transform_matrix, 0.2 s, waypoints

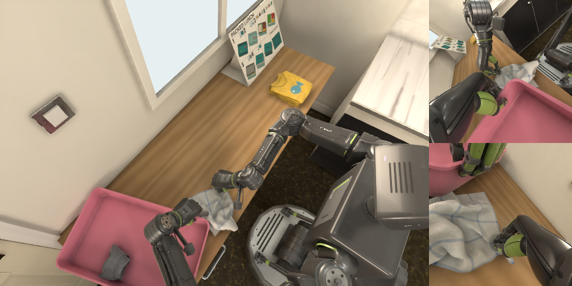R 451 122 16, 1 0 -100, 95 30 1, 0, tips 15 38 125, 22 49 125, 6 49 126, -13 47 122, -28 49 109. L 453 286 86, 0 -1 -100, 7 100 -1, 0, tips 19 -43 123, 19 -56 125, 4 -50 125, -11 -44 119, -27 -51 109. Base. Camera 275 387 980, 30 -39 -87, -80 -60 -1
right matrix: -0.299 0.954 0.015 0.451 0.954 0.299 0.002 0.122 -0.002 0.015 -1.000 0.016; gripper: 0.000; thumb: 0.015 0.038 0.125; index: 0.022 0.049 0.125; middle: 0.006 0.049 0.126; ring: -0.013 0.047 0.122; little: -0.028 0.049 0.109
left matrix: -0.997 0.074 -0.003 0.453 0.074 0.997 -0.014 0.286 0.002 -0.014 -1.000 0.086; gripper: 0.000; thumb: 0.019 -0.043 0.123; index: 0.019 -0.056 0.125; middle: 0.004 -0.050 0.125; ring: -0.011 -0.044 0.119; little: -0.027 -0.051 0.109
base: 0.000 0.000 0.000

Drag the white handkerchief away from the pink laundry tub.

right matrix: -0.299 0.954 0.014 0.451 0.954 0.299 0.002 0.122 -0.002 0.014 -1.000 0.021; thumb: 0.019 0.078 0.105; index: 0.018 0.029 0.115; middle: 0.005 0.036 0.119
left matrix: -0.997 0.074 -0.004 0.453 0.074 0.997 -0.012 0.286 0.003 -0.013 -1.000 0.086; thumb: 0.014 -0.069 0.109; index: 0.020 -0.032 0.114; middle: 0.004 -0.045 0.122; ring: -0.010 -0.041 0.117; little: -0.026 -0.052 0.109
